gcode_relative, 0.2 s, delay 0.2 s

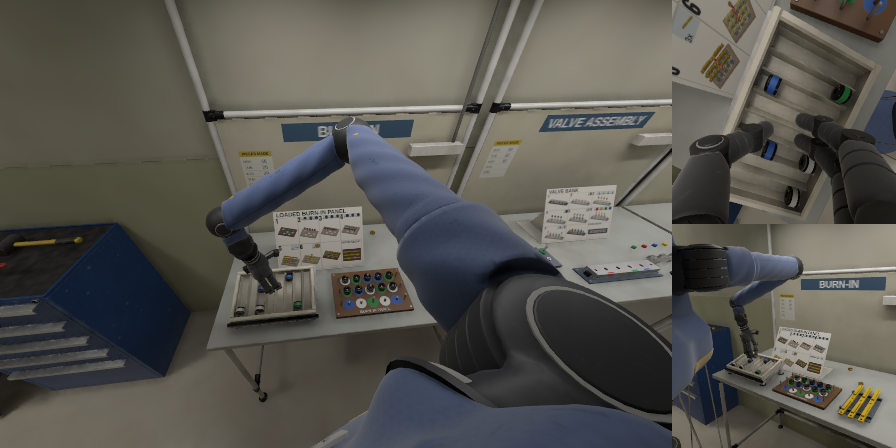R 715 -172 140, 5 -24 -97, -98 16 -9, 28, tips 0 -25 177, 15 24 178, -15 25 178. Base. Camera 128 -56 891, 62 -45 -64, -59 -81 0

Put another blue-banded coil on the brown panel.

G91 G1 X5.2 Y9.5 Z-0.6 A-0.3 B-0.1 C-0.2 S27.7
